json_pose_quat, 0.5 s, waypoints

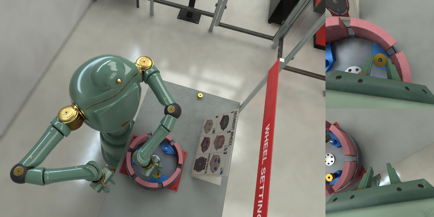R 404 -303 1030, 37 8 -93, 20 -98 0, 39. L 521 -61 963, 51 14 -85, 27 -96 0, 35. Base. Camera 654 -259 2307, -28 34 -90, 68 73 6
{"right": {"position": [0.404, -0.303, 1.030], "rotation": [0.020, -0.977, -0.100, -0.189], "gripper": 0.039}, "left": {"position": [0.521, -0.061, 0.963], "rotation": [0.034, -0.953, -0.129, -0.273], "gripper": 0.035}, "base": [0.000, 0.000, 0.000]}

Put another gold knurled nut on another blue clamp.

{"left": {"position": [0.522, -0.060, 0.951], "rotation": [0.041, -0.952, -0.127, -0.274], "gripper": 0.000}}
